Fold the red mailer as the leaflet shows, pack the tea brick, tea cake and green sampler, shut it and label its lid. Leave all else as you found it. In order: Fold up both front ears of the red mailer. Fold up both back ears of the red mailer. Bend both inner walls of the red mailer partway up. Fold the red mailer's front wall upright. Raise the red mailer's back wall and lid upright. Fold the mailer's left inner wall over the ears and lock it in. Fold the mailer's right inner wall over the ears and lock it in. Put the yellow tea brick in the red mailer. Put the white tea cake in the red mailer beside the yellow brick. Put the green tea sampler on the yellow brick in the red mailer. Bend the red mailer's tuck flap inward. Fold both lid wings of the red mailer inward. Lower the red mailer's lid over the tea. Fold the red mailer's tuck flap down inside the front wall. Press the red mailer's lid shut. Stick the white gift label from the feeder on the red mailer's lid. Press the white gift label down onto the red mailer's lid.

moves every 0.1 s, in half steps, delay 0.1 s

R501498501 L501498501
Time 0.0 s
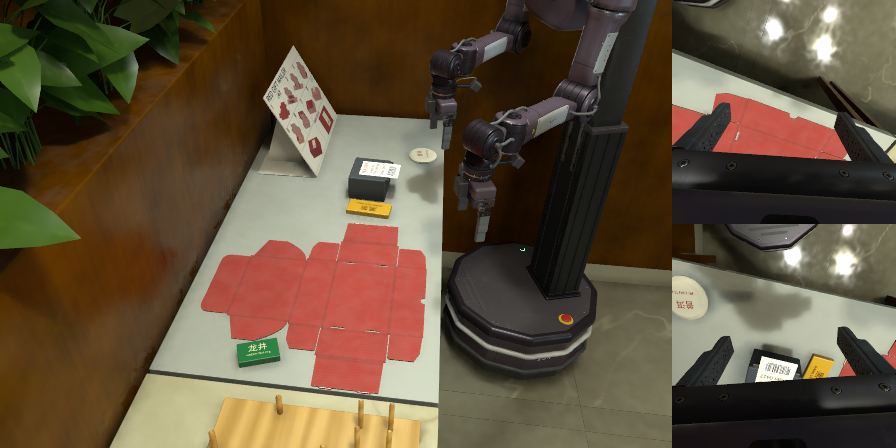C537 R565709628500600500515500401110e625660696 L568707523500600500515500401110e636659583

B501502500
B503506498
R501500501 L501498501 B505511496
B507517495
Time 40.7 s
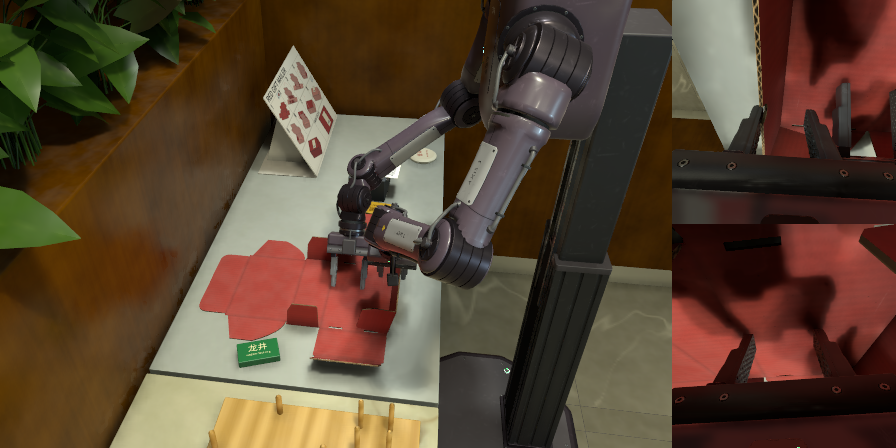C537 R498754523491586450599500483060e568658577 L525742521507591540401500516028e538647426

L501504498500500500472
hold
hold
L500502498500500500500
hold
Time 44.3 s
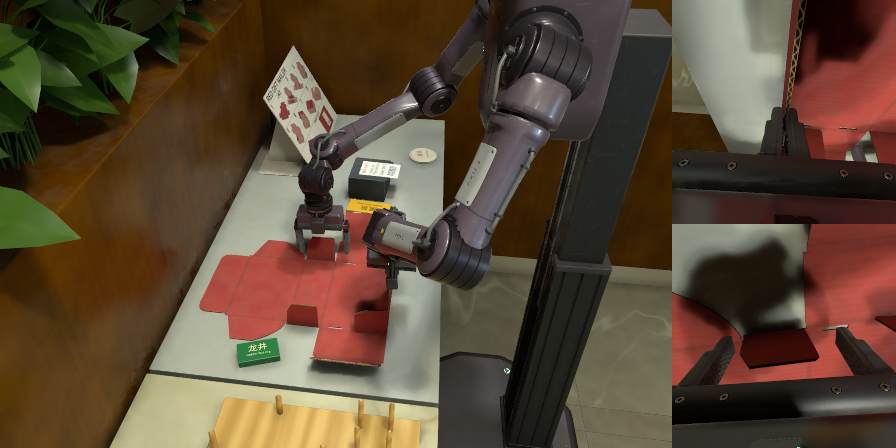C537 R484748551507600499598493483107e551651578 L525743520507591541401500516003e538646425

R522496498
R518490498
R522486498e525512502
R526480497
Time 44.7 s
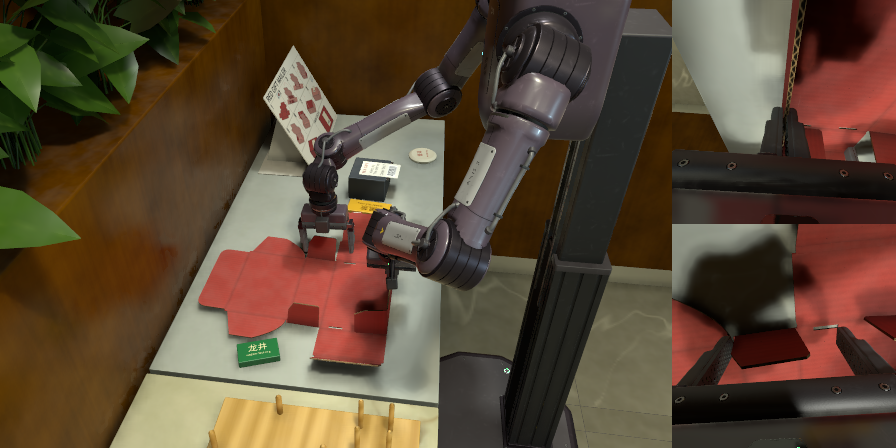C537 R487746550506600499598494484108e555653580 L525743520507591541401500516003e538646425

R532478498
R536478497
R540478496
R546480494
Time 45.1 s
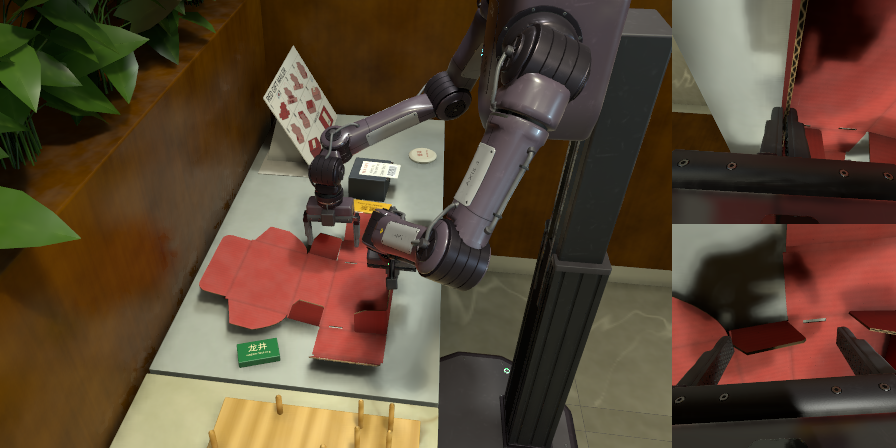C537 R491740550505600499599495484109e562655581 L526743520508591541401501517003e538646425

R552484493
R554488494
R556494494500502494500
R555498490500508494500
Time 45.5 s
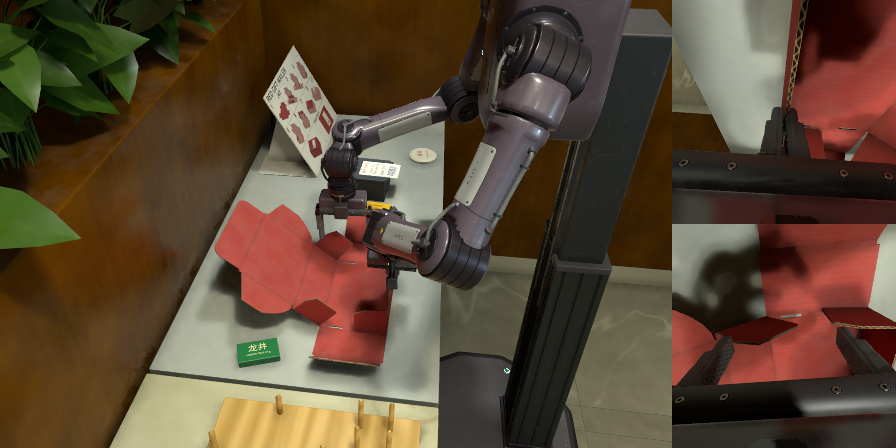C537 R500734548505600499599495484108e571658580 L526743520508591541401501517003e538646426

R553504489500512494500
R548508488500512494500
R544510487500514494500
R538512488501512496500
